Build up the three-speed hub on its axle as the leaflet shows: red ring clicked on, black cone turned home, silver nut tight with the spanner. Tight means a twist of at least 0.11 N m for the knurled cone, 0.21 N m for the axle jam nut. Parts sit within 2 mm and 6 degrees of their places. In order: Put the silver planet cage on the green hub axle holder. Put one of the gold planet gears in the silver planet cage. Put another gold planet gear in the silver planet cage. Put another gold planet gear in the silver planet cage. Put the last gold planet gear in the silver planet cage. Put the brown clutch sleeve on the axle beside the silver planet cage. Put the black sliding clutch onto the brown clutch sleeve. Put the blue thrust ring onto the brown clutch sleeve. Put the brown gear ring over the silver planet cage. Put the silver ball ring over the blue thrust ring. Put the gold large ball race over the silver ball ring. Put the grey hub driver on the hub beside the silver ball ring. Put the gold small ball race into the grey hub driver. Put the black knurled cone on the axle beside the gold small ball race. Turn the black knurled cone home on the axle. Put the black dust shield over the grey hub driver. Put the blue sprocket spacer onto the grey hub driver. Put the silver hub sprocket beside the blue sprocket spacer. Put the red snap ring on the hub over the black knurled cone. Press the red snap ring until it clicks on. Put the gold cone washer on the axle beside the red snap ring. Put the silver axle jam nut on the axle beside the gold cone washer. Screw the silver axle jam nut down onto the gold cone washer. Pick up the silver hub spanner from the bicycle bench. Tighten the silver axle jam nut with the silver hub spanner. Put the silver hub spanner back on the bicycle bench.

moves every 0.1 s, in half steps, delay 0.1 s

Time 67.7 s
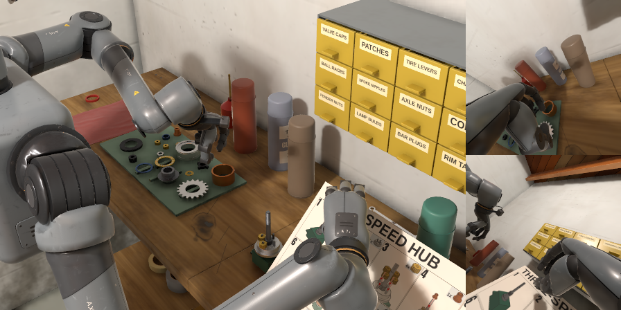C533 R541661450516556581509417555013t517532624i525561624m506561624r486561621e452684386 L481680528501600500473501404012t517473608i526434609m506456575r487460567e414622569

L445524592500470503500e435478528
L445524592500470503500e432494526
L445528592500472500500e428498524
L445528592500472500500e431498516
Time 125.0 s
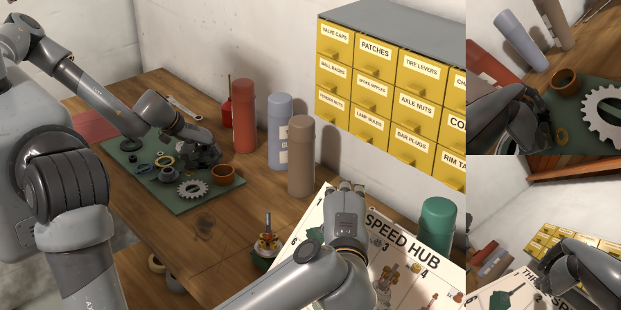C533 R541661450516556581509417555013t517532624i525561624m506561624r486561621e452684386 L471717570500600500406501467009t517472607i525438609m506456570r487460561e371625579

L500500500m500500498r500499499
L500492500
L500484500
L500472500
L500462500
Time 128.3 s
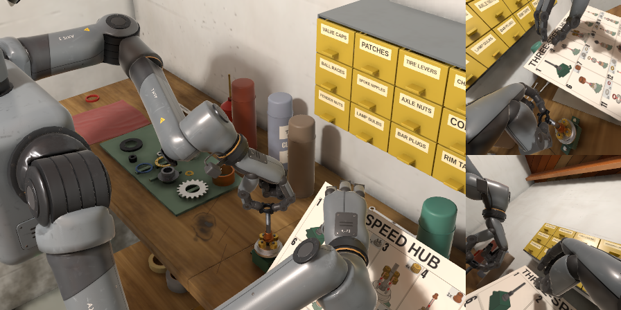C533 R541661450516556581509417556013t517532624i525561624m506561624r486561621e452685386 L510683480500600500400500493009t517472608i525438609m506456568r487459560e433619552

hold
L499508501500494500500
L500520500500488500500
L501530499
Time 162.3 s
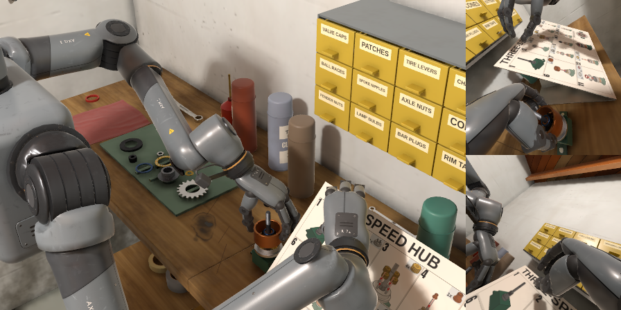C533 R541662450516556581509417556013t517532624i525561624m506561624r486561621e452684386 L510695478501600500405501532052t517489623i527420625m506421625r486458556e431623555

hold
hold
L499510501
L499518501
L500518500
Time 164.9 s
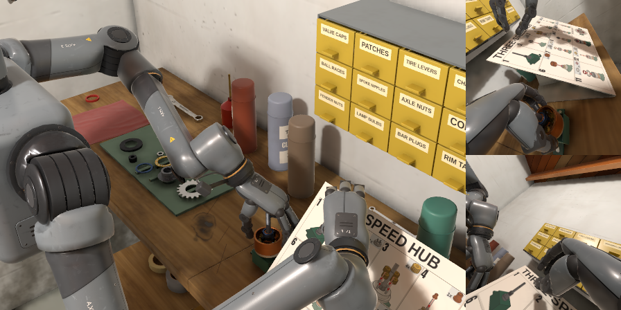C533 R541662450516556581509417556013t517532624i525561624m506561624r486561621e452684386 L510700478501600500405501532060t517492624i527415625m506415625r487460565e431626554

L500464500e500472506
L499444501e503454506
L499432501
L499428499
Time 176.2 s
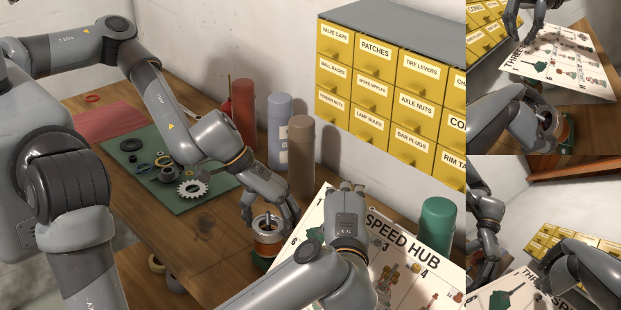C533 R541662450516556581509417556013t517532624i525561624m506561624r486561621e452684386 L510692479501600500405501532059t516492623i527416625m506417625r486457556e431620555

Le501496499
hold
L497500500
hold
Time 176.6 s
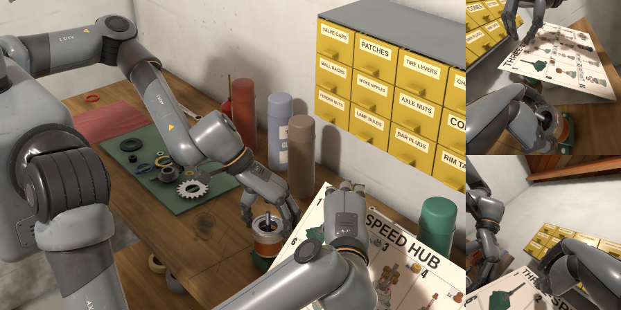C533 R541662450516556581509417556013t517532624i525561624m506561624r486561621e452684386 L510693479501600500405501532059t516492623i527416625m506417625r486457556e431620555

L499498499
L500498497
hold
L501498499
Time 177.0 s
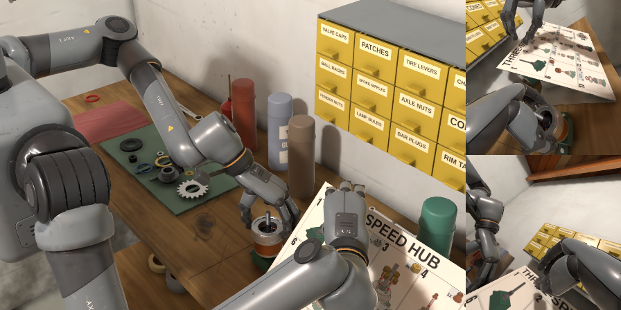C533 R541662450516556581509417556013t517532624i525561624m506561624r486561621e452684386 L510693478501600500405501532059t516492623i527416625m506417624r486457556e431621555

L501498501t502484499
hold
L499498501
L497500500
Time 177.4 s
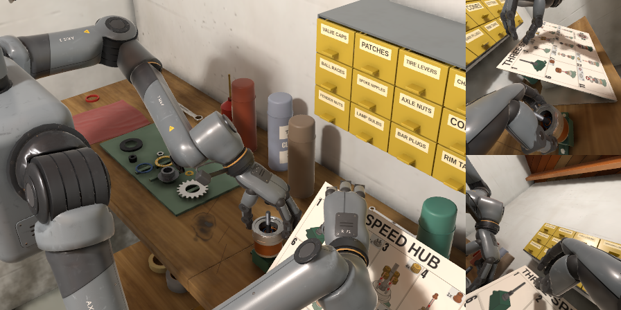C533 R541662450516556581509417556013t517532624i525561624m506561624r486561621e452684386 L510693479501600500405501532059t517492623i527416625m506417624r486457556e431621555

hold
hold
hold
L500502500
L500506500
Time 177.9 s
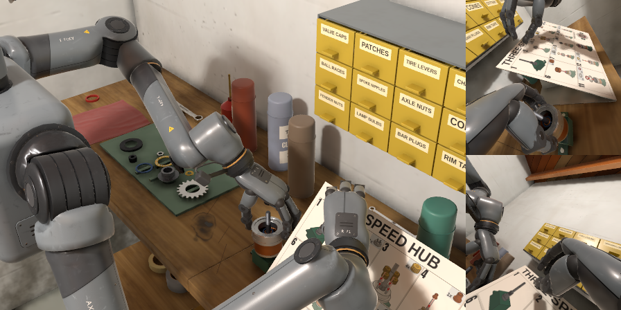C533 R541662450516556581509417556013t517532624i525561624m506561624r486561621e452684386 L510694479501600500405501532059t517492623i527416625m506417624r486457556e431621555

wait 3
L499498499t500492500i500504500m500504499
Lt500499500i500501500m500501500
Lt500501500i500499500m500499500
Lt500501500i500498500m500498500
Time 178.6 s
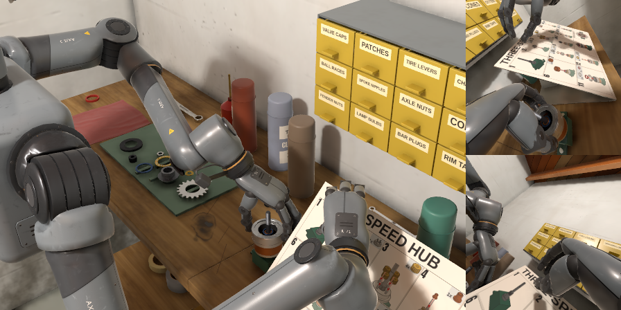C533 R541662450516556581509417556013t517532624i525561624m506561624r486561621e452684386 L510695478501600500405501532060t517493623i527416625m506417624r486457556e431622555

Lt500502500i500497500m500497500
L499500501t500502500i500497500m500497500
Lt500504500i500497500m500497500
Lt500502500m500497500r500501502
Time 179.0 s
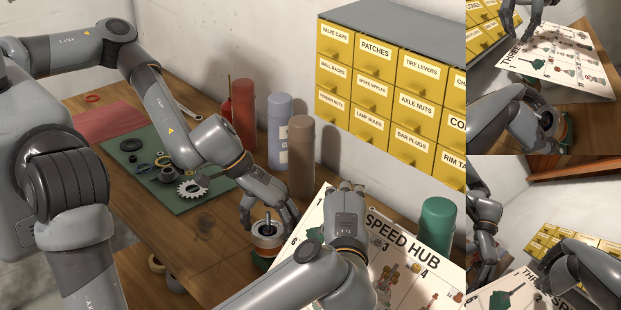C533 R541661450516556581509417556013t517532624i525561624m506561624r486561621e452684386 L510695478501600500405501532067t517496623i527412625m506413625r486457556e431622555

L500500500r500501505
Lt500499500r500501505
Lm500499500r500501505
Lr500501505
Lt500499500r500501504
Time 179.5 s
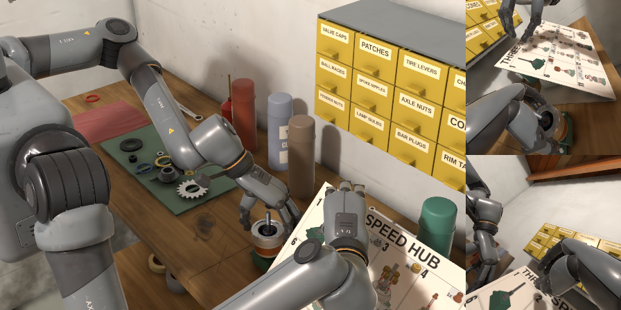C533 R541662450516556581509417556013t517532624i525561624m506561624r486561621e452684386 L510695478501600500405501532069t517497623i527412625m506411625r487458562e431622555

L500486500r500501503
L500464500r500501502
L500444500e501458504
L499432499e499446504
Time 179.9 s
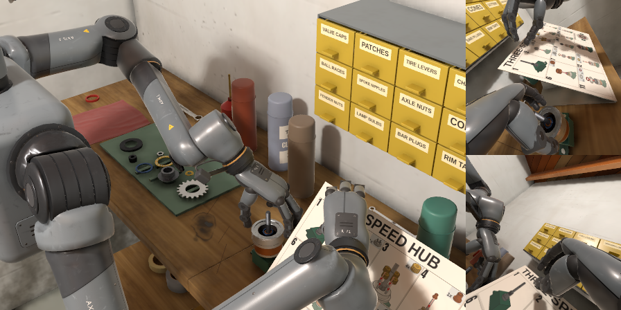C533 R541662450516556581509417556013t517532624i525561624m506561624r486561621e452684386 L510691478501600500405501532068t517496623i527412625m506411625r487460566e431620555

L497428503t500494500i500503499m500505500e493450507
L493436510
L482454524501502501500i500504500
L466474545501504501500t500495500r500500499
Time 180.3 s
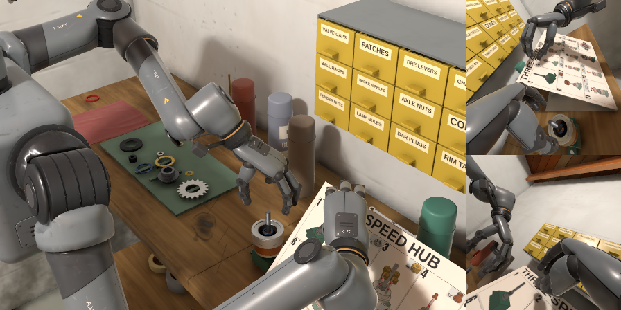C533 R541661450516556581509417555013t517532624i525561624m506561624r486561621e452684386 L510677479501600500405501532062t517492623i527414624m506414625r487460567e429610557

L454490567500506500500t500499500r500499500
L444500579499508501500r500499500
L438508588499508501500t500502500r500500501e412484551
L438516588501508501500
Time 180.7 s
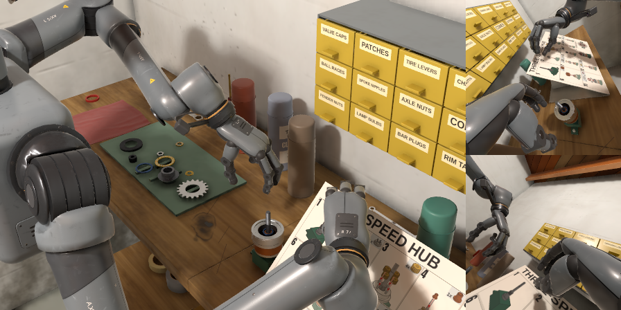C533 R541662450516556581509417555013t517532624i525561624m506561624r486561621e452684386 L501673493501600500407501536057t517489623i527416625m506416625r487459566e417606567

L439522586501508501500
L441526585500508503500
L439528586500508503500
L441526585500508500500e414482513
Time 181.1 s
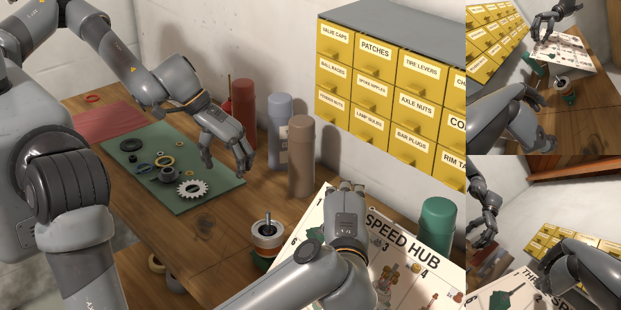C533 R541661450516556581509417555013t517532624i525561624m506561624r486561621e452684386 L488678512500600500409500541058t517491623i527416625m506416625r487460567e396604576

L439526584500508500500
L441526585501508501500
L441526585500508503500
L441526585501506501500
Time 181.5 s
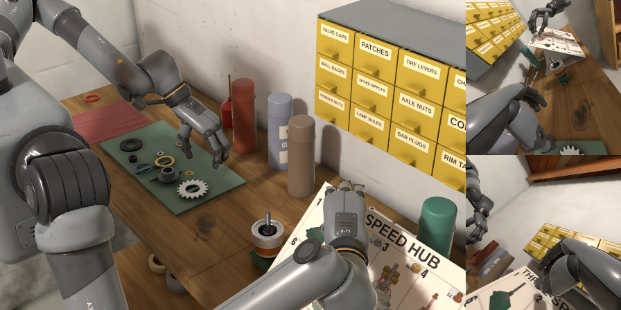C533 R541661450516556581509417555013t517532624i525561624m506561624r486561621e452685386 L475683531501600500412501547058t517491623i527416625m506416625r487460567e378601578

L442526586501506501500
L441528585501508501500
L441526585501510501500
L441526585501508501500
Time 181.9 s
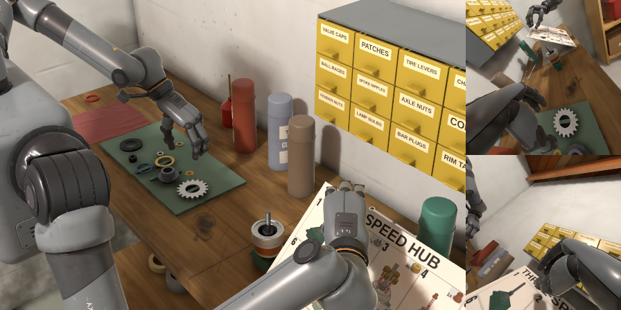C533 R541661450516556581509417555013t517532624i525561624m506561624r486561621e452685386 L462689550501600500414501552058t517491623i527416625m506416625r487460567e364600577

L445526581500508503500e470502493
L451526572500508503500e482502496
L461528557501506501500
L475534537501504501500
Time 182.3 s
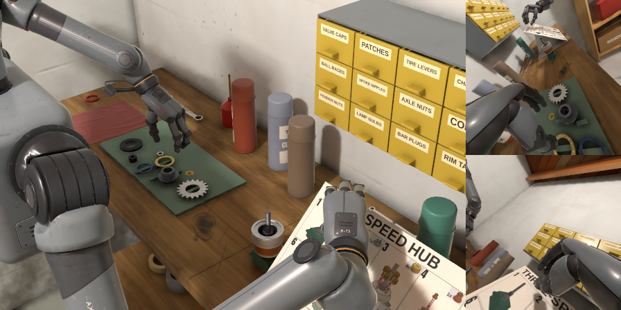C533 R541661450516556581509417555013t517532624i525561624m506561624r486561621e452684386 L450695568500600500418500557058t517491623i527416625m506416625r487460567e356600575

L486536520
L494534509
L499524504
L500510500
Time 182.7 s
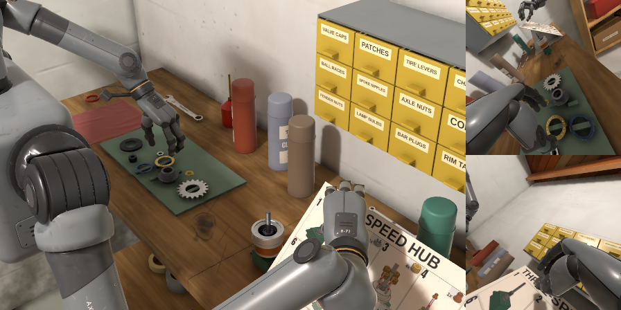C533 R541661450516556581509417556013t517532624i525561624m506561624r486561621e452684386 L446703573500600500419500558058t517491623i527416625m506416625r487460567e357603576

hold
hold
L500500500
hold
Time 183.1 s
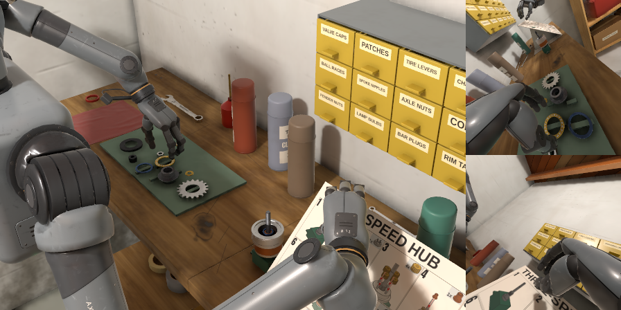C533 R541661450516556581509417556013t517532624i525561624m506561624r486561621e452684386 L446704573500600501419499558058t517491623i527416625m506416625r487460567e358604576

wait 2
L500516500
L501532501
L501538501
L501532501
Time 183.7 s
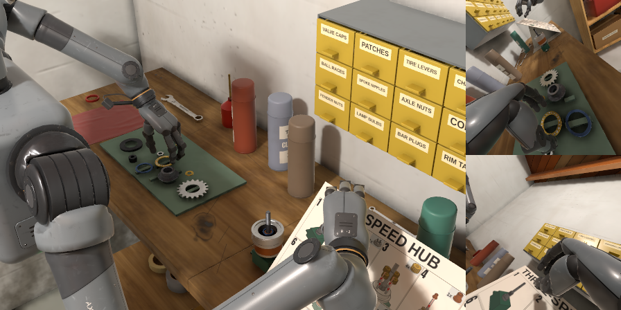C533 R541661450516556581509417556013t517532624i525561624m506561624r486561621e452684386 L446709574500600500419499558058t517491623i527416625m506416625r487460567e359606577

L500524500
L499516499
hold
hold
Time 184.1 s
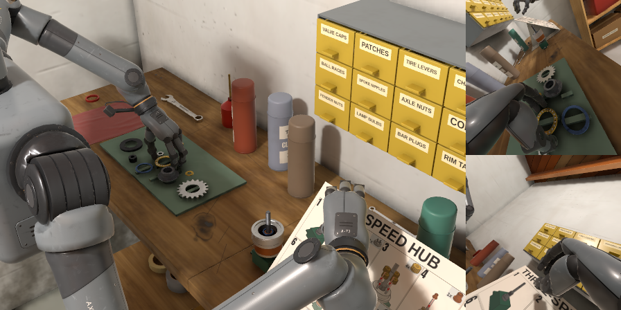C533 R541661450516556581509417556013t517532624i525561624m506561624r486561621e452684386 L447713574500600500419500558058t517491623i527416625m506416625r487460567e361608578

hold
L499502501
L497498500
hold
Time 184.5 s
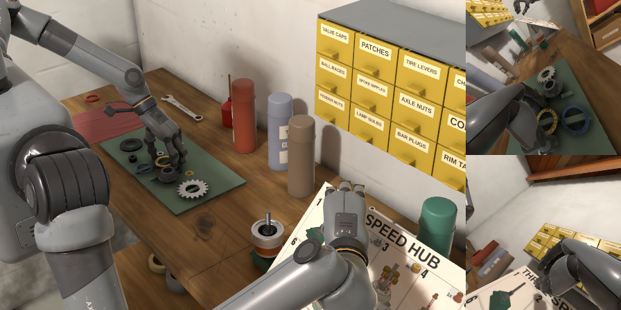C533 R541662450516556581509417556013t517532624i525561624m506561624r486561621e452684386 L447713574500600500419500558058t517491623i527416625m506416625r487460567e361609578

L499498499
L499500499
hold
L500502500
Lt500496500i500502500m500503500
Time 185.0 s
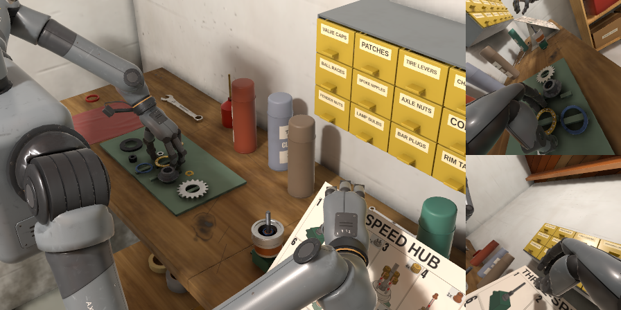C533 R541661450516556581509417556013t517532624i525561624m506561624r486561621e452684386 L446713573500600500419500558058t517491623i527416625m506416625r487460567e361608578

Lt500494500i500505500m500505500
Lm500505500
Lt500495500m500505500
Lt500496500i500505500m500505500
Lt500501500m500501500
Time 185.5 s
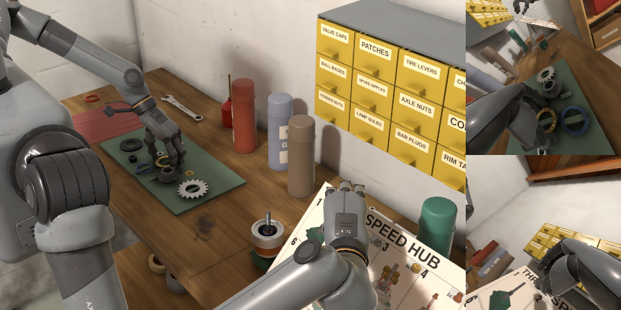C533 R541662450516556581509417555013t517532624i525561624m506561624r486561621e452684386 L446713573500600500419500558049t517485623i527418625m506421625r487460567e361608578

Li500505500
Li500505500m500499500
Li500505500
Li499506500
hold
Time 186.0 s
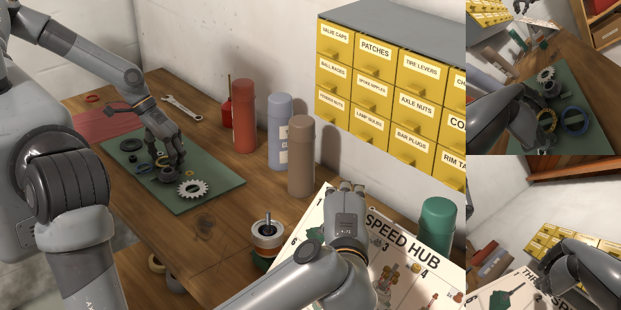C533 R541662450516556581509417555013t517532624i525561624m506561624r486561621e452684386 L446713573500600500419500558049t517487623i526421625m506421625r487460567e361608578

Lt500499500i500501499m500501499
Lt500494500i500503499m500503499r500500498
Lt501492500m500504499r500500497
Li500504500
Li500505500r500500497
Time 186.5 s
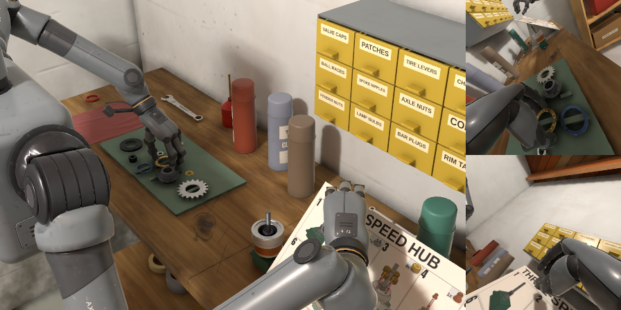C533 R541661450516556581509417555013t517532624i525561624m506561624r486561621e452684386 L446713573500600500419500558047t517485624i526422625m506422624r487460566e361608578

Li500506500r500500497
Lt500495499r500500497
Li500505499r500500497
L500500500
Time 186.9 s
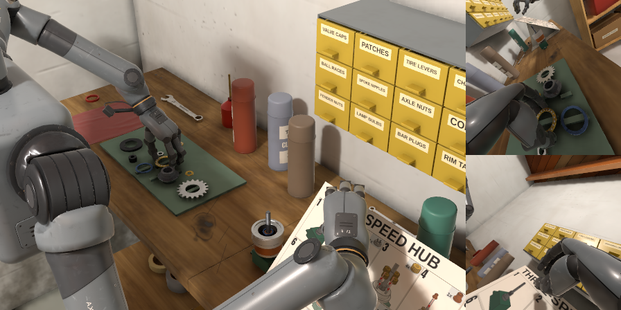C533 R541661450516556581509417555013t517532624i525561624m506561624r486561621e452684386 L446713573500600500419500558046t517485624i526422625m506422624r487460562e361608578

L499492501t500494500m500503500r500499498e501488499
L500482500
L501468499
L501458499r500499498
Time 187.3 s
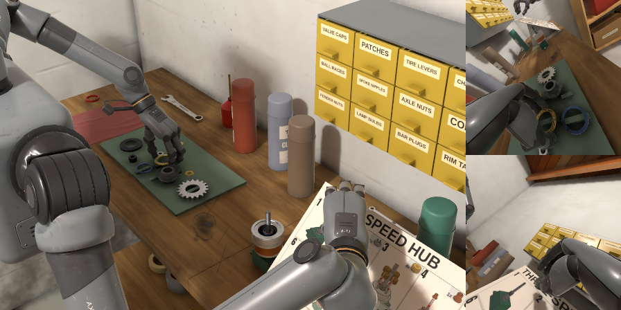C533 R541662450516556581509417556013t517532624i525561624m506561624r486561621e452684386 L446711574500600500418500558046t516486624i526423624m506423624r487459559e361607577

L503448494
L508442486
L524446467500498500500
L539456446500494500500
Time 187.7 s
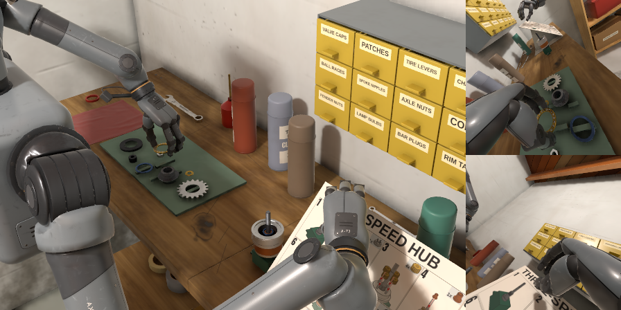C533 R541661450516556581509417556013t517532624i525561624m506561624r486561621e452684386 L447700572500600501419500558046t516485624i526423624m506423625r487458558e357602576

L551468426500492500500e524486504
L559474415499492499500e538484507
L563476411499492499500
L562476409499492499500
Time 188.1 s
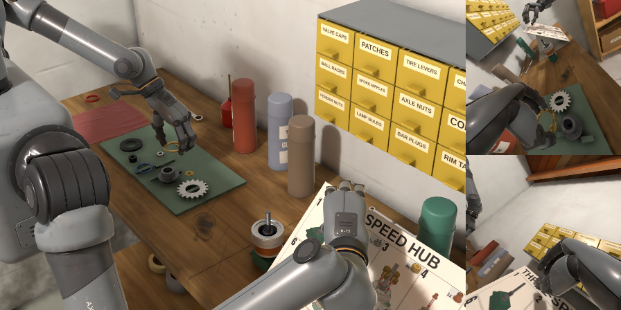C533 R541661450516556581509417556013t517532624i525561624m506561624r486561621e452684386 L457692557500600501416499554046t516485624i526423624m506423625r487458558e361599576

L562476409499492499500
L561478411499492499500
L561478414499492499500
L562478412499492499500
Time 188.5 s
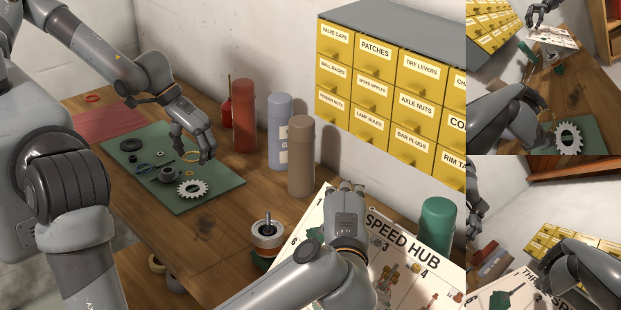C533 R541661450516556581509417556013t517532624i525561624m506561624r486561621e452685386 L471687537500600501413499549046t516485624i526423624m506423625r487458558e375600578

L562476412500492500500
L562476412499490499500e586516490
L562476412499490499500
L562476412499492499500
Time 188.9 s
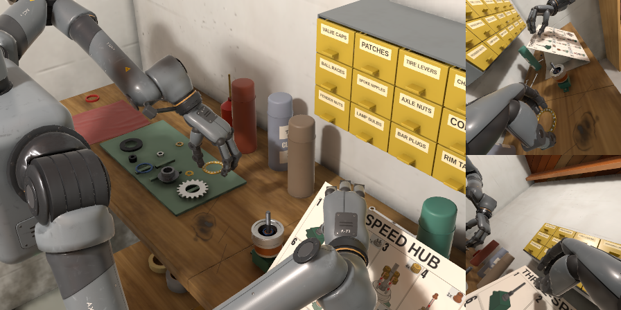C533 R541661450516556581509417556013t517532624i525561624m506561624r486561621e452684386 L484682517500600500410500543046t516485624i526423624m506423625r487458558e392604577

L561478411500492497500
L561480414500492497500
L558484416500492500500e588504452
L556490421500494500500e580500447
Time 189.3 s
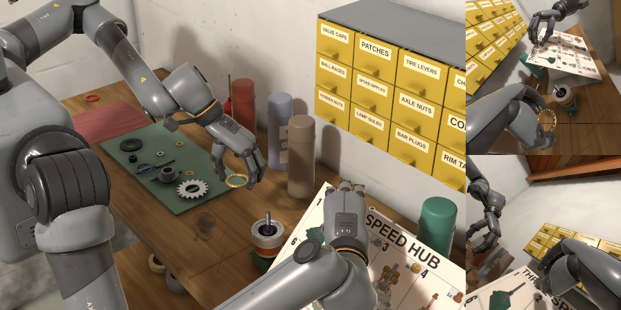C533 R541662450516556581509417556013t517532624i525561624m506561624r486561621e452684386 L497678498500600500407500537046t516485624i526423624m506423625r487458558e412607570

L551494429500494497500
L542500438500494497500
L528516457499496499500
L515532479
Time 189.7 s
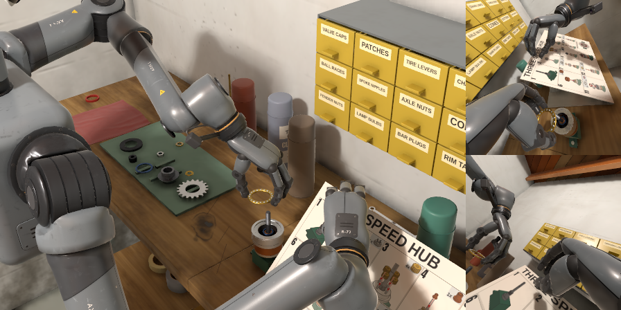C533 R541662450516556581509417555013t517532624i525561624m506561624r486561621e452685386 L508676481500600500406500533046t516485624i526423624m506423625r487458558e428609558

L506544494
L500548500
L499544501t502493499i500503500m500503499
L500532500e504516496
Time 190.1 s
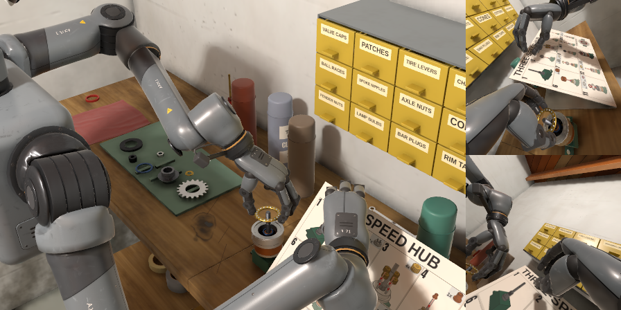C533 R541661450516556581509417556013t517532624i525561624m506561624r486561621e452685386 L510685478500600500405500532046t516485624i526423624m506423625r487458558e431615555

L499518499
hold
hold
hold
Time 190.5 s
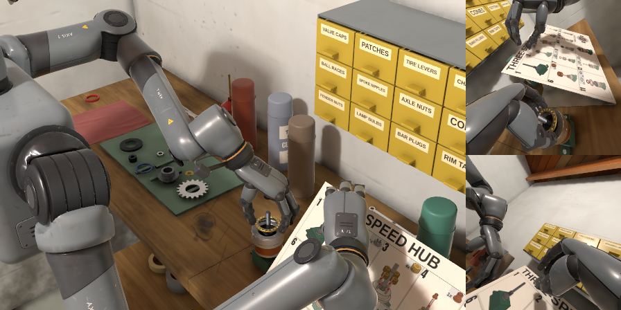C533 R541662450516556581509417555013t517532624i525561624m506561624r486561621e452684386 L510690478500600500405501532046t518485624i526422625m506423624r487458558e431618555

hold
Lt499494499
hold
hold
L500504500
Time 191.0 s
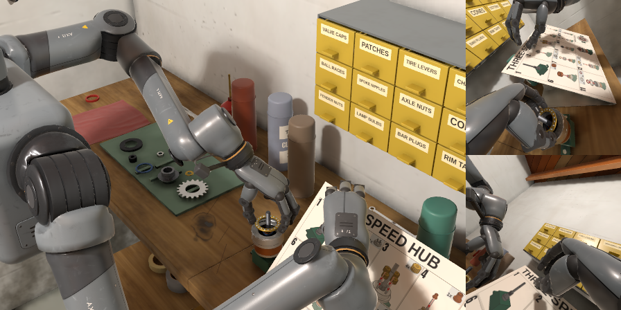C533 R541662450516556581509417555013t517532624i525561624m506561624r486561621e452684386 L510690478500600500405501532046t517485623i526422625m506423624r487458558e431617555

L500508500
hold
hold
hold
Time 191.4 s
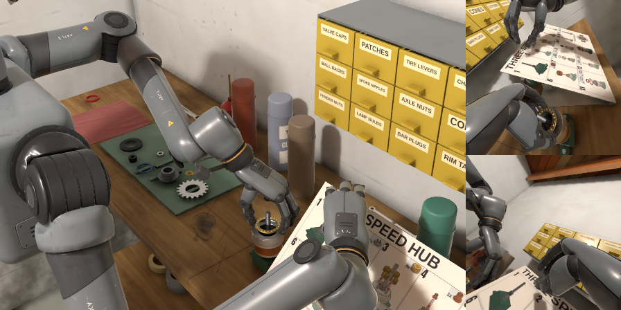C533 R541662450516556581509417556013t517532624i525561624m506561624r486561621e452684386 L510691478500600500405501532046t516485623i526423625m506423624r487458558e431618555

Lt500497500i500502500m500501500
Lt501500500i500501500m500501500
Lt500501500i500499500m500499500
Lt500502500i500498500m500498500
Lt500502500i500497500m500497500
Lt500502500i500497500m500497500
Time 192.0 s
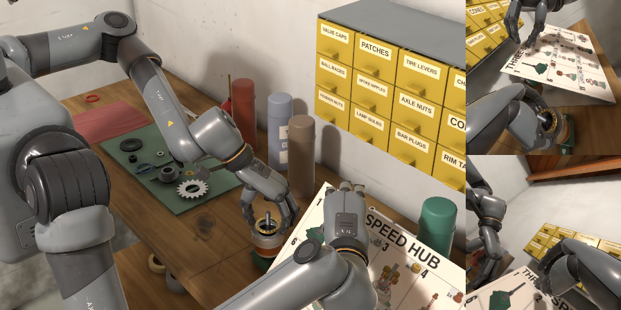C533 R541662450516556581509417556013t517532624i525561624m506561624r486561621e452684386 L510691478500600500405501532049t517487623i526421625m506422624r487458558e431618555

Lm500497500r500501503
Lr500501505
Li500499500r500501505
Lr500501505
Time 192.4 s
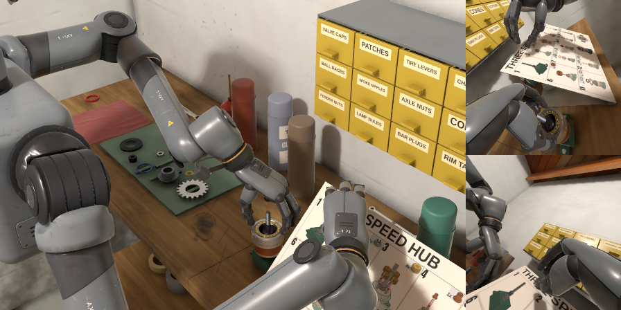C533 R541661450516556581509417556013t517532624i525561624m506561624r486561621e452684386 L510691478501600500405501532054t517489623i527419625m506419624r487459560e431618555

Lr500501504
Lr500500503
Lr500500502
L500488500
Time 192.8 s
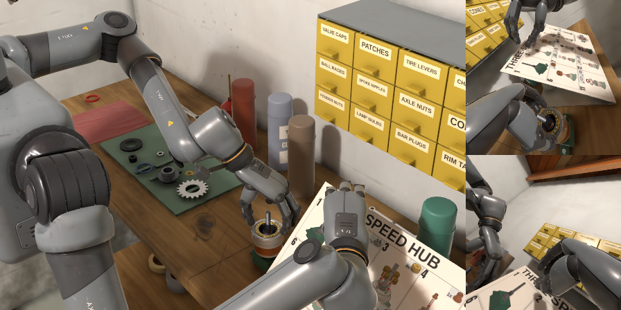C533 R541661450516556581509417556013t517532624i525561624m506561624r486561621e452684386 L510691478501600500405501532054t517489623i527418625m506418624r487460565e431618555

L500464500
L499442501
L497432500
L490438507t500495500i500505500m500505500
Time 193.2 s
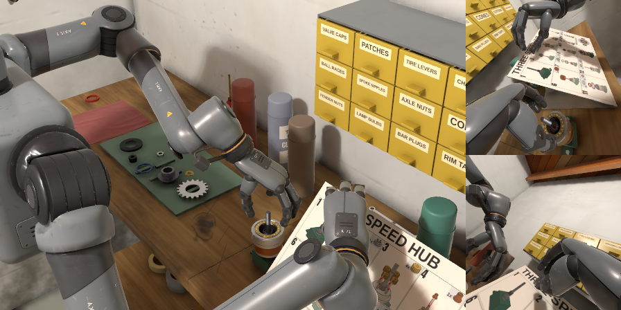C533 R541662450516556581509417556013t517532624i525561624m506561624r486561621e452684386 L510684478501600500405501532054t517489623i527418625m506418624r487460566e431614556

L480454523i500502500m500502500e476464521
L466472543t500498500e459474535
L448490564t500498500i500501500m500501500e438482548
L435504579500498500500t501492499i500505499m500505499r500500499e421490554
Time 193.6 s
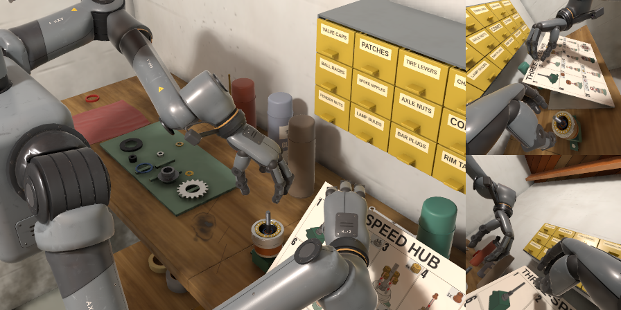C533 R541661450516556581509417555013t517532624i525561624m506561624r486561621e452684386 L506673483501600500405501532048t517485623i526421625m506421624r487460566e425607561

L431510584t500498500i500501500m500501500r500500501
L432518582t500492499i500504499m500504499r500500499
L434528581t500503501i500499501m500499501r500500501
L434532581
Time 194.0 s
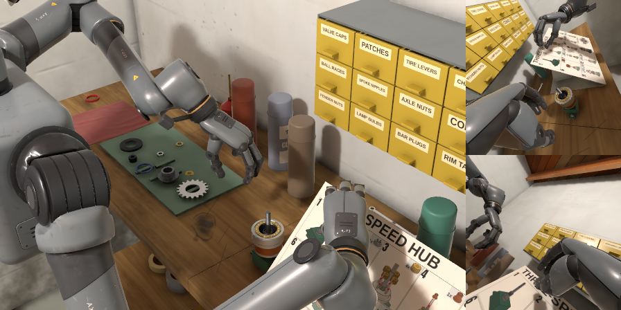C533 R541661450516556581509417555013t517532624i525561624m506561624r486561621e452685386 L492675501501600500405501531041t517481623i526423624m506423624r487460567e406606573

L435534579e407496523
L437534581t500502500
L435532579
L434534581500498503500
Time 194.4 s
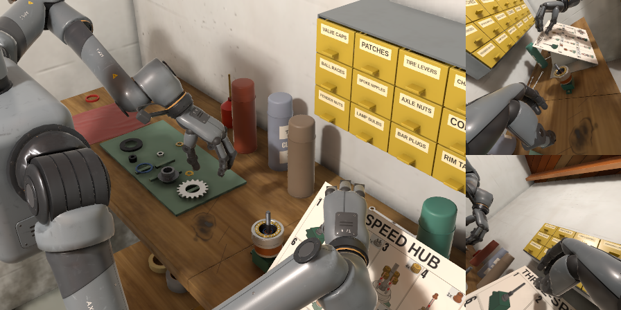C533 R541661450516556581509417555013t517532624i525561624m506561624r486561621e452684386 L478682519502600500405502531044t517483624i526423625m506423625r487460567e385606579

L435532579
L437532581
L437532581
L439532575
